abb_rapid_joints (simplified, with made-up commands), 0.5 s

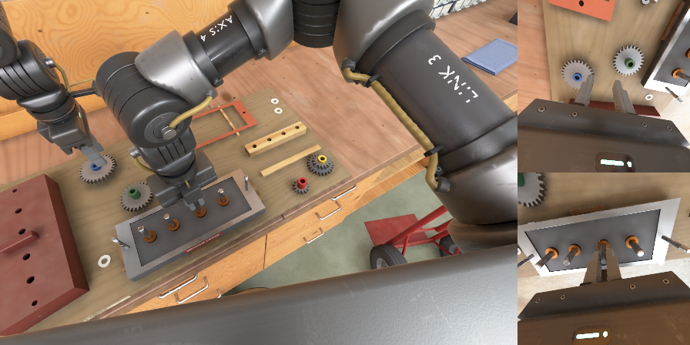R joints 108 -16 -105 103 -66 12 4, 366 89 103, 0 0 -100, 42 -91 0, 11. L joints 116 39 -120 111 -71 15 -90, 500 297 144, 0 0 -100, -94 -35 0, 35. Torso joints 804. Base. Head -9 57. Camera 120 -11 566, 54 -9 -84, -16 -99 0
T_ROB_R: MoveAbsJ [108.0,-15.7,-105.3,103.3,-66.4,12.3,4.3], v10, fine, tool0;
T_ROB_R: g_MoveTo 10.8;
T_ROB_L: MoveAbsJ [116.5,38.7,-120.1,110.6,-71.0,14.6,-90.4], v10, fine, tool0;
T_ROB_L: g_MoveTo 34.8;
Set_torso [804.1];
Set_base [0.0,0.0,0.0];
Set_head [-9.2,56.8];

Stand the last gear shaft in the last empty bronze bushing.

T_ROB_R: MoveAbsJ [106.6,-16.2,-106.4,102.9,-66.0,10.9,4.1], v30, fine, tool0;
T_ROB_R: g_MoveTo 0.0;
